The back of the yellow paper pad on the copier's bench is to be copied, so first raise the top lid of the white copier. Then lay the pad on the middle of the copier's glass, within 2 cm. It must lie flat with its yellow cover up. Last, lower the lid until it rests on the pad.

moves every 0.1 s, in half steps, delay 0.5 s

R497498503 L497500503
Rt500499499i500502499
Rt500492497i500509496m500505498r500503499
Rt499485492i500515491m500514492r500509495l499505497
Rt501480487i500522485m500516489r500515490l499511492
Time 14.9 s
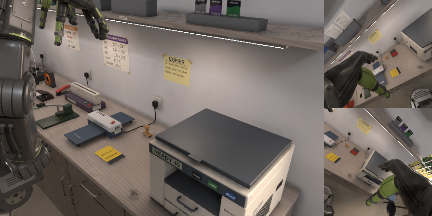C526 R441535425499600499570501571096t515488623i521606624m504606625r487607622l472604602e420550369 L406535485500600499430499429096t515512623i521394624m504394625r487393622l472396602e340541489

Rt501484488m500515488r500517488l498517485
Rt500491492i500510491r500511491
Rm500508494r500508494
Rt499498497i500502498r500506495l500504495
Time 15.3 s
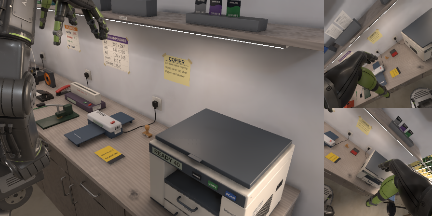C526 R441535425499600500570501571096t515480620i521613621m504612623r487610620l472605602e420550370 L406535485500600500430499429096t515512623i521394624m504394625r487393622l472396602e340541489

Rt500499498l499504495
R510508501503500497500r500502498
R524524501506498494500
R544546499511496492500
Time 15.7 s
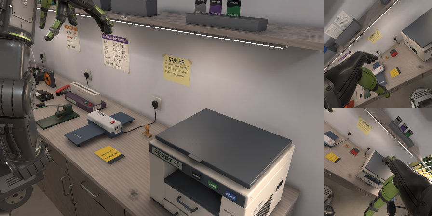C526 R441535425499600500570501571096t515465608i521629608m504628610r487627608l470621589e420550370 L406535485500600500430499429096t515512623i521394624m504394625r487393622l472396602e340541489

R561566499518494487500
R571576497521492484500
R572576499521492484500
R569576501521492484500
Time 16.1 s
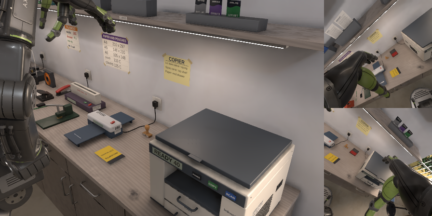C526 R445539425502600503569497572096t515464606i521630607m504631609r487631604l470624585e422553367 L406535485500600500430499429096t515512623i521394624m504394625r487393622l472396602e340541489

R568576503520492483500
R569578501520492483500
R571578500521492484500
R571578500520494486500
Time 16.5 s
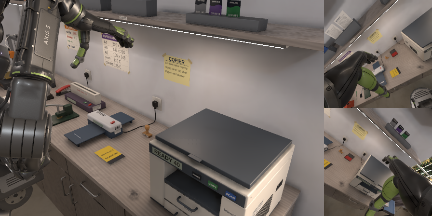C526 R459553425511598517565480574096t515464606i521630607m504631609r487631604l469624585e434570353 L406535485500600500430499429096t515512623i521394624m504394625r487393622l472396602e340541489

R571580500518494484500
R568580500520494483500
R566582501521494484500e540666571
R565586500521494484500
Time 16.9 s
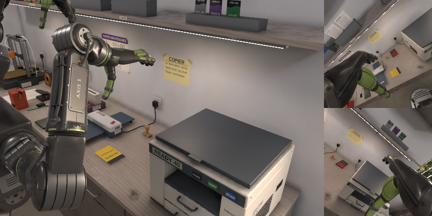C526 R475570425521592533557461573096t515464606i521630607m504631609r487631604l469624585e449597348 L406535485500600499430499429096t515512623i521394624m504394625r487393622l472396602e340541489

R562588497518496484500
R558588499518498484500
R554592497520498483500 L497498500
R548596497520498483500
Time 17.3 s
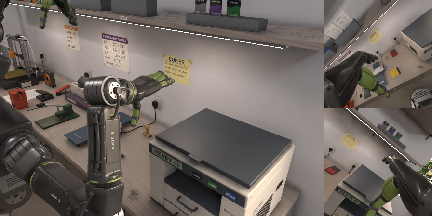C526 R491588425530582548547443567096t515464606i521630607m504631609r487631604l469624585e461632360 L406535485500600500430499429096t515512623i521394624m504394625r487393622l472396602e340541489

R545600497520500483500
R534602497520504486500
R521604499520506486500
R508606497518508484500
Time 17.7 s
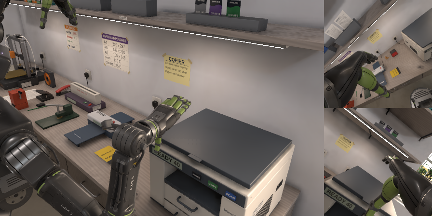C526 R506610425539568563536426557096t515464606i521630607m504631609r487631604l469624585e457661376 L406535486500600500430499429096t515512623i521394624m504394625r487393622l472396602e340541489

R499608496517510486500
R494608497517510489500e415548568
R492604497517510489500e425534566
R492584500513508490500
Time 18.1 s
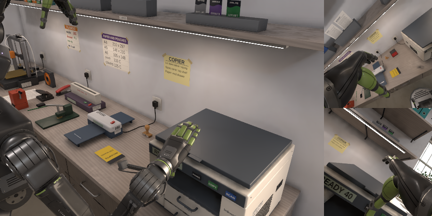C526 R513632425547552571529415544096t515464606i521630607m504631609r487631604l469624585e442682390 L406535486500600500430499429096t515512623i521394624m504394625r487393622l472396602e340541489

R494556500508506494500
R497528500504504496500
R497510500
hold
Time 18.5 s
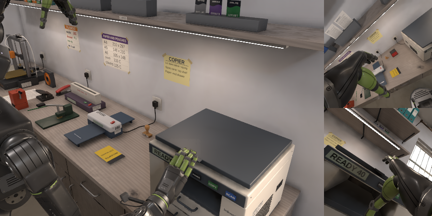C526 R512652424556539573524408531096t515464606i521630607m504631609r487631604l469624585e423693405 L406535486500600500430499429096t515512623i521394624m504394625r487393622l472396602e340541489

hold
hold
hold
hold
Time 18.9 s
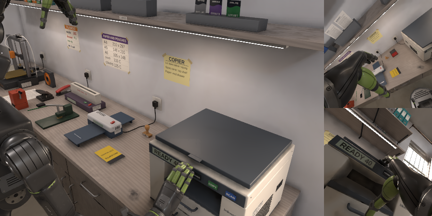C526 R512660423560534573521406526096t515464606i521630607m504631609r487631604l469624585e418694409 L406535485500600500430499429096t515512623i521394624m504394625r487393622l472396602e340541489

R497494503
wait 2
R497496503
R504492513
R511492523
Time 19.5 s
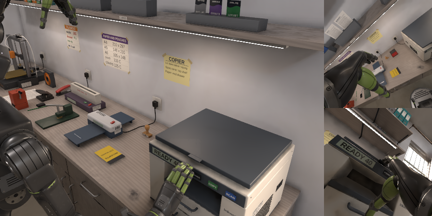C526 R512660424560534573522406527096t515464606i521630607m504631609r487631604l469624585e418694409 L406535485500600500430499429096t515512623i521394624m504394625r487393622l472396602e340541489

R517498525
R517504523
R514502520
R514500517
R513498518
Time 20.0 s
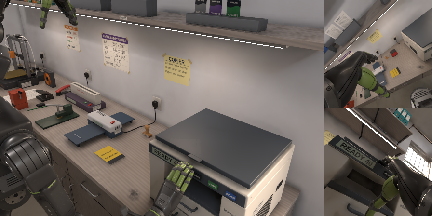C526 R513659425560534573521406527096t515464606i521630607m504631609r487631604l469624585e419694410 L406535485500600500430499429096t515512623i521394624m504394625r487393622l472396602e340541489

R514494520497498503500m500501499
R513484521494498506500
R510472518492498508500r497499502
R508448514483496514500
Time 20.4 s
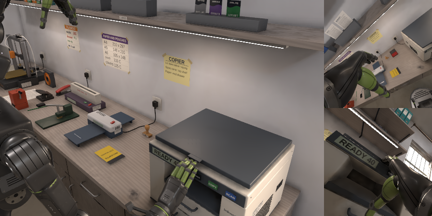C526 R516660429560533573521406526096t515464606i521630607m504630609r489631604l469624585e421693412 L406535485500600500430500429096t515512623i521394624m504394625r487393622l472396602e340541489

R507424513477496520500i500498501e552484456
R510406516475498523500r496497504e572472451
R513394521473500524500i500497502r496496504e592456445
R517390525472502523500i500497502r496495505e603440445
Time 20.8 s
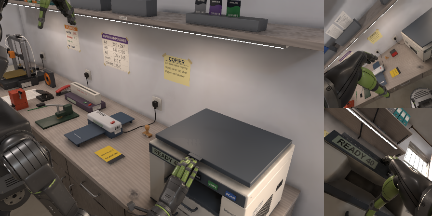C526 R517657430561531573520405524096t515464606i521631606m504630608r489632603l469624585e422693413 L405534485500600500430500429096t515512623i521394624m504394625r487393622l472396602e341541489

R523392531476504521500i500496502r497494505e606428453
R531398540483504517500i500496503m500501500r497494505e600422470
R538406547489504511500e589420487
R542414554493504507500e575422501
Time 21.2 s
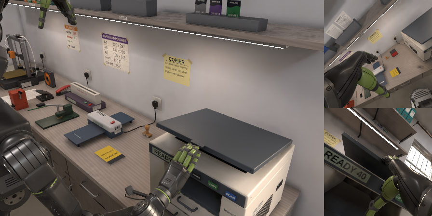C526 R517640430558544569528410533096t515464606i521631606m504630608r488634602l469624585e435688405 L405534485500600500430500429096t515512623i521394624m504394625r487393622l472396602e341541489

R549416561496504504500i501496503m500503499r499495503e565424514
R554422565499506501500m500503498
R556428568501506499500m500504498
R561436572504506496500r501496502
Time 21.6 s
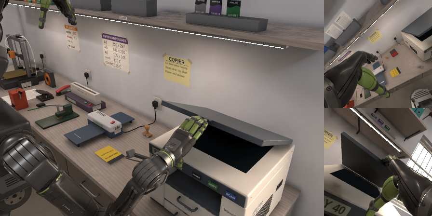C526 R522614435556555561537417541096t515464606i520630606m504628609r486632605l469624585e454673400 L406535485500600500430500429096t515512623i521394624m504394625r487393622l472396602e341541489

R565444576508506492500i501496504m500504498r501497501
R566450578510506490500m500504498r502503498
R568456579511506489500i501495504r501504497e513456564
R569460581510506487500e510454564
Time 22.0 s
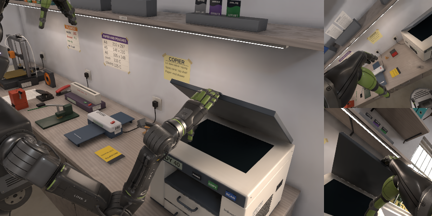C526 R533596447560553560537415538096t515464606i521630606m504629609r485630606l469624585e466659405 L406534485500600500430500429096t515512623i521394624m504394625r487393622l472396602e340541489

R571464582510506487500e507450558
R572470581510506487500i501494503m500504498e507442552
R572474581510506487500
R566478578507506490500
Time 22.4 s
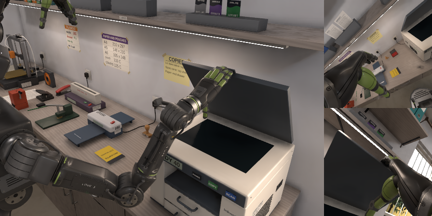C526 R545586460565544562532410530096t515464606i521631607m504630608r487628606l469624585e470649417 L406535485500600500430499429096t515512623i521394624m504394625r487393622l472396602e340541489

R561480572504506493500i499501500
R545486554501506496500
R530490535i500503498m500498501
R514492517501502499500i500503498m500497502
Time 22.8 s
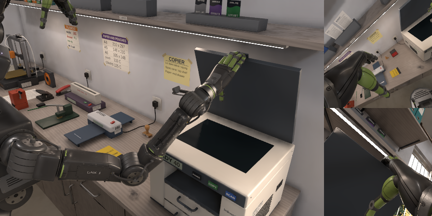C526 R561578477571532563524405521096t515464606i522629607m504630608r487630604l469624585e472636428 L406535485500600500430499429096t515512623i521394624m504394625r487393622l472396602e340541489

hold
Ri500502499
hold
R494498497t500503503i500497503r500497503l502496504
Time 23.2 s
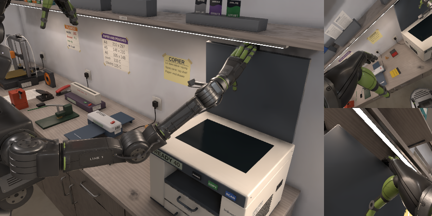C526 R575575491575526561520403517096t515464606i521627609m504633607r487630604l469624585e472620434 L407535486500600499430499429096t515512623i521394624m504394625r487393622l472396602e340541489

R483498486t500510509i500488510r500489510l502490511
R466500469t500512509i500487510l502495506
R445502456499498501500t500510507i500493505l501495504
R427506446497496503500t500504504i500497501m500497502r500498501l501500500
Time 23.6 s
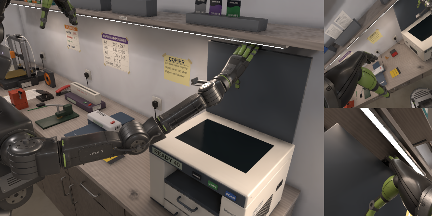C526 R576575492575525561520403516096t515464606i521630607m504631608r487630604l469624585e472618434 L406535486500600499430499429096t515512623i521394624m504394625r487393622l472396602e340541489

R414510448494494506500t500499499i500498500m500496502l500501499
R401518460492490508500t500493495i500497502m500495504r500497502l499500500
R394522479487486513500t500498498i500498502m500489509
R394528498482482516500m500490509
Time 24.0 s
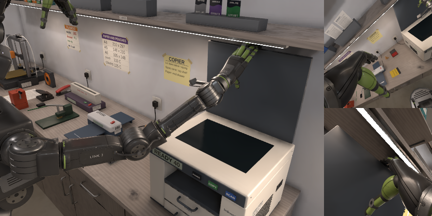C526 R570576486575526561520404517096t515475615i521618616m504631608r487620614l472615594e472630430 L407535486499600499430499429096t515512623i521394624m504394625r487393622l472396602e340541489

R397532515480480517500m500495504e490528493
R400536530480482517500t500502501m500497502
R401540537482484516500t500503502l500502498
R404542539483486514500t500508503i500495502m500496501
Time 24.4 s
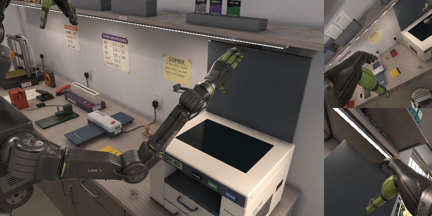C526 R553579478571532563524405522096t515472614i521616617m504626612r487618615l472613596e470646425 L406535485500600499430499429096t515512623i521394624m504394625r487393622l472396602e340541489

R405542544484488513500t500500501i501500500m500499500
R407542545484490513500t500500501i500501500
R408542547486492511500t500498500m500501500l499503497
R408542547486492511500e477522528
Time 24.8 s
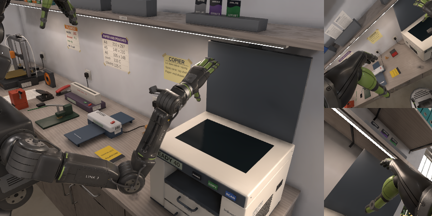C526 R528589483557551565532414539096t515476616i521616618m504617619r487617616l472612597e467652424 L406535486499600499430499429096t515512623i521394624m504394625r487393622l472396602e340541489

R409544548487492510500
R409544548486494508500
R409544548486496508500
R412544548489496508500
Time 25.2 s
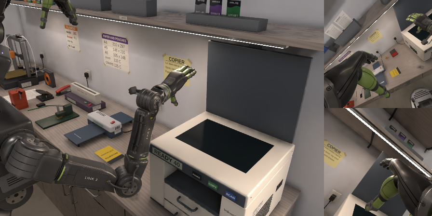C526 R508599492547562562536422551096t515478618i521616618m504616619r487617616l473611598e463658427 L406535486499600499430499429096t515512623i521394624m504394625r487393622l472396602e340541489

R411546549489496508500
R411546549487496507500e476512524
R412546551487496507500e489504514
R414548549489496508500e499496507
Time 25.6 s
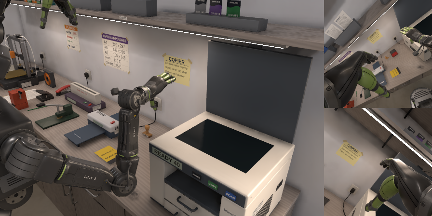C526 R489610502540571558539430560096t515478618i521616618m504616619r487617616l473611598e457662434 L406535486499600499430499429096t515512623i521394624m504394625r487393622l472396602e341541489

R415550548489496508500e503492508
R418554548487496510500e499492516
R418558548487498510500e500486517
R419560547487500510500e507478516
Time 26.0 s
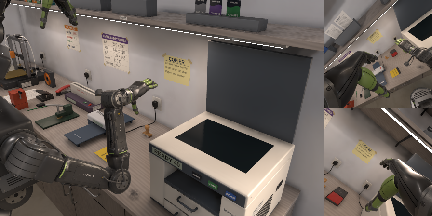C526 R470621513534578552542438566096t515478618i521616618m504616619r487617616l473611598e452665439 L406535486500600499430499429096t515512623i521394624m504394625r487393622l472396602e341541489

R424566545487500510500e510472516
R428572544486500511500e504476521
R432576542486500511500e483494528
R438580540486502511500e463516531
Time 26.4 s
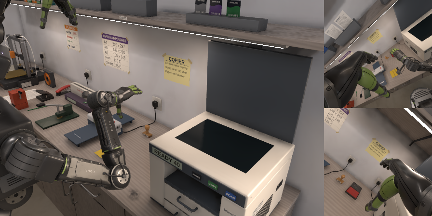C526 R452633524528585545545447572096t515478618i521616618m504616619r487617616l473611598e452663442 L406535486499600500430499429096t515512623i521394624m504394625r487393622l472396602e341541488

R446586537486504514500e455528525 L496498499
R456592532486506514500e455532517
R466598525486508514500e459532510
R477602520486510514500e463532503
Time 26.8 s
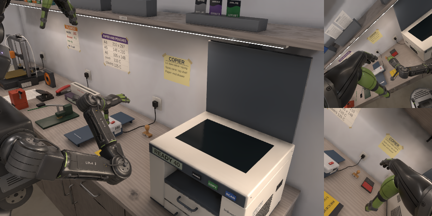C526 R438647532522590537548457576096t515478618i521616618m504616619r487617616l473611598e452659447 L406535486500600499430499429096t515512623i521394624m504394625r487393622l472396602e341541489

R489606517486512514500e465532499
R493606513486512514500e467528496
R493606513487512516500e467524499
R494602514487512516500e472518503
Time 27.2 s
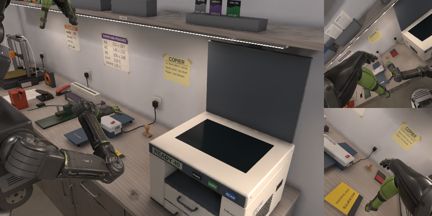C526 R426670540513596524556473578096t515478618i521616618m504616619r487617616l473611598e442665451 L406535486500600499430499429096t515512623i521394624m504394625r487393622l472396602e340541489

R494586511489510511500e487504507
R496558504493506507500e504490507
R499528501497504503500e508488506
R500510500
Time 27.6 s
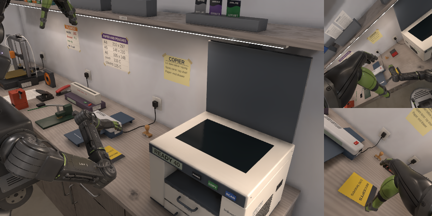C526 R424691543505599514564486575096t515478618i521616618m504616619r487617616l473611598e435671451 L406535486500600499430499429096t515512623i521394624m504394625r487393622l472396602e340541489

hold
R499496499501500501500
hold
R504502501t500505503i500495503m500496503r500495503l499498501
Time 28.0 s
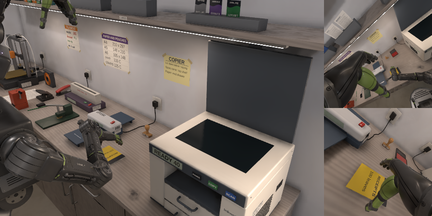C526 R423707544498600506570497572096t515478618i521616618m504616619r487617616l473611598e434671452 L406535486500600499430499429096t515512623i521394624m504394625r487393622l472396602e340541489

R513512504
R513522504t500504502i500498501m499500500
R507528501i500499501m500498501
R501528499t500501500l500502499
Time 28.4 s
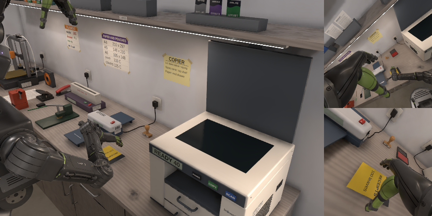C526 R423708544498600506570497571096t515478618i521616618m504616619r487617616l473611598e434671452 L406535486500600499430499429096t515512623i521394624m504394625r487393622l472396602e340541489

R499528499
R499522499
Rl499502498
hold
